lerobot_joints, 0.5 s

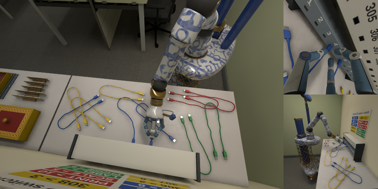R joints -1 39 -6 117 137 40 -97, 658 56 909, 77 35 -54, 60 -68 42, 23, tips 0 -19 147, 17 10 147, -17 10 146. Torso joints 525. Base. Camera 742 92 1566, -32 -28 -90, -56 83 -5
{"j1.pos": -0.6, "j2.pos": 39.2, "j3.pos": -6.1, "j4.pos": 116.8, "j5.pos": 136.6, "j6.pos": 39.9, "j7.pos": -96.7, "grip.pos": 16, "thumb_x.pos": 0.0, "thumb_y.pos": -19.3, "thumb_z.pos": 146.6, "index_x.pos": 16.6, "index_y.pos": 9.9, "index_z.pos": 146.6, "middle_x.pos": -16.9, "middle_y.pos": 10.1, "middle_z.pos": 146.3, "t1.pos": 525.1, "forward.pos": 0.0, "left.pos": 0.0, "turn_left.pos": 0.0}

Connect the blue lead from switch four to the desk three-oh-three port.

{"j1.pos": 13.1, "j2.pos": 32.9, "j3.pos": 2.8, "j4.pos": 117.5, "j5.pos": 103.1, "j6.pos": 38.1, "j7.pos": -48.7, "grip.pos": 16, "thumb_x.pos": 0.0, "thumb_y.pos": -19.3, "thumb_z.pos": 146.6, "index_x.pos": 16.8, "index_y.pos": 10.2, "index_z.pos": 146.8, "middle_x.pos": -16.7, "middle_y.pos": 10.2, "middle_z.pos": 146.4, "t1.pos": 525.0, "forward.pos": 0.0, "left.pos": 0.0, "turn_left.pos": 0.0}
